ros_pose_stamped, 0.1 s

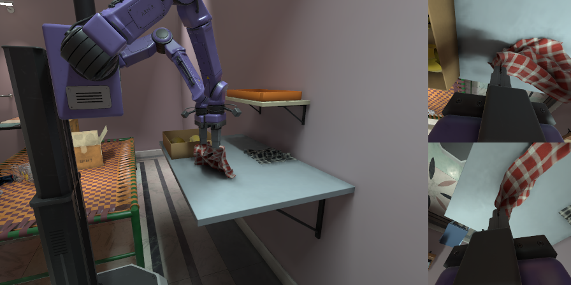R 449 -110 952, 0 0 -100, 70 71 0, 3. L 457 69 922, 0 0 -100, 1 -100 0, 3. Base. Camera 129 -902 1191, 35 90 -26, 93 -37 -1
right_pose: {position: {x: 0.4492, y: -0.1104, z: 0.9515}, orientation: {x: 0.379, y: 0.925, z: 0.001, w: 0.000}}
right_gripper: {position: 0.0030}
left_pose: {position: {x: 0.4570, y: 0.0694, z: 0.9219}, orientation: {x: -1.000, y: -0.004, z: -0.002, w: 0.001}}
left_gripper: {position: 0.0028}
base: {forward: 0.0000, left: 0.0000, turn_left: 0.000}

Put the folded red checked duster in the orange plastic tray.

right_pose: {position: {x: 0.4199, y: -0.1107, z: 0.9255}, orientation: {x: 0.379, y: 0.925, z: 0.000, w: -0.001}}
right_gripper: {position: 0.0034}
left_pose: {position: {x: 0.4282, y: 0.0677, z: 0.8807}, orientation: {x: -1.000, y: -0.004, z: -0.001, w: 0.000}}
left_gripper: {position: 0.0009}
base: {forward: -0.0002, left: 0.0000, turn_left: 0.000}
